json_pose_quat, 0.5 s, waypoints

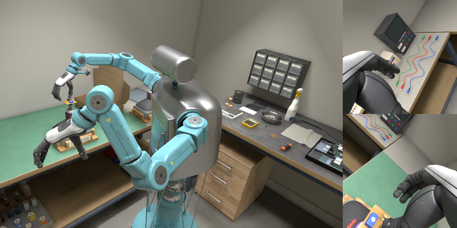R 565 -362 286, 0 1 -100, 90 44 0, 41, tips 16 19 125, 24 75 125, 6 75 125. L 551 352 420, 0 0 -100, -100 0 0, 96, tips 15 12 123, 21 -106 124, 4 -106 125. Base. Camera 507 979 909, -36 -81 -47, -93 34 12
{"right": {"position": [0.565, -0.362, 0.286], "rotation": [0.003, -0.528, -0.849, -0.003], "gripper": 0.041, "thumb": [0.016, 0.019, 0.125], "index": [0.024, 0.075, 0.125], "middle": [0.006, 0.075, 0.125]}, "left": {"position": [0.551, 0.352, 0.420], "rotation": [0.000, -0.707, 0.707, 0.000], "gripper": 0.096, "thumb": [0.015, 0.012, 0.123], "index": [0.021, -0.106, 0.124], "middle": [0.004, -0.106, 0.125]}, "base": [0.000, 0.000, 0.000]}

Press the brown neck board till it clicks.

{"right": {"position": [0.557, -0.358, 0.308], "rotation": [0.003, -0.528, -0.849, -0.004], "gripper": 0.069, "thumb": [0.015, 0.003, 0.125], "index": [0.024, 0.091, 0.125], "middle": [0.006, 0.091, 0.125]}}
